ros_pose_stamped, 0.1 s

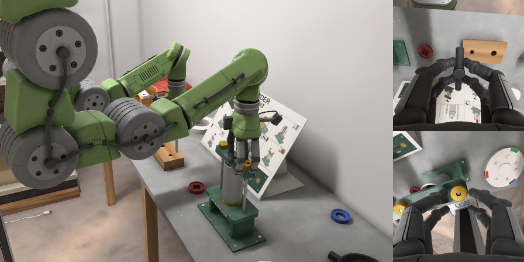R 507 -118 246, 0 0 -100, -31 -95 0, 36, tips 19 -26 146, 18 26 147, -18 26 146, -18 -26 146. L 500 263 172, -1 -1 -100, -1 100 -1, 8, tips 19 13 146, 18 -11 146, -18 -11 146, -18 12 146. Base. Camera 23 -776 756, 42 78 -46, 89 -46 2
right_pose: {position: {x: 0.5067, y: -0.1179, z: 0.2461}, orientation: {x: -0.988, y: 0.158, z: 0.000, w: 0.000}}
right_gripper: {position: 0.0364}
right_thumb: {thumb_x: 0.0186, thumb_y: -0.0262, thumb_z: 0.1465}
right_index: {index_x: 0.0184, index_y: 0.0262, index_z: 0.1467}
right_middle: {middle_x: -0.0184, middle_y: 0.0261, middle_z: 0.1463}
right_ring: {ring_x: -0.0184, ring_y: -0.0261, ring_z: 0.1464}
left_pose: {position: {x: 0.5001, y: 0.2630, z: 0.1717}, orientation: {x: 0.007, y: -1.000, z: 0.005, w: 0.003}}
left_gripper: {position: 0.0075}
left_thumb: {thumb_x: 0.0187, thumb_y: 0.0130, thumb_z: 0.1457}
left_index: {index_x: 0.0184, index_y: -0.0105, index_z: 0.1461}
left_middle: {middle_x: -0.0184, middle_y: -0.0109, middle_z: 0.1461}
left_ring: {ring_x: -0.0184, ring_y: 0.0125, ring_z: 0.1458}
base: {forward: 0.0000, left: 0.0000, turn_left: 0.000}

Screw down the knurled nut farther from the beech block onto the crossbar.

right_pose: {position: {x: 0.5054, y: -0.1260, z: 0.2465}, orientation: {x: -0.998, y: -0.060, z: 0.001, w: 0.000}}
right_gripper: {position: 0.0330}
right_thumb: {thumb_x: 0.0186, thumb_y: -0.0232, thumb_z: 0.1465}
right_index: {index_x: 0.0184, index_y: 0.0232, index_z: 0.1467}
right_middle: {middle_x: -0.0184, middle_y: 0.0241, middle_z: 0.1463}
right_ring: {ring_x: -0.0184, ring_y: -0.0241, ring_z: 0.1464}
left_pose: {position: {x: 0.5000, y: 0.2630, z: 0.1718}, orientation: {x: 0.007, y: -1.000, z: 0.005, w: 0.003}}
left_gripper: {position: 0.0000}
left_thumb: {thumb_x: 0.0187, thumb_y: -0.0030, thumb_z: 0.1382}
left_index: {index_x: 0.0184, index_y: 0.0119, index_z: 0.1338}
left_middle: {middle_x: -0.0184, middle_y: 0.0125, middle_z: 0.1339}
left_ring: {ring_x: -0.0184, ring_y: -0.0117, ring_z: 0.1335}
base: {forward: 0.0000, left: 0.0001, turn_left: 0.000}
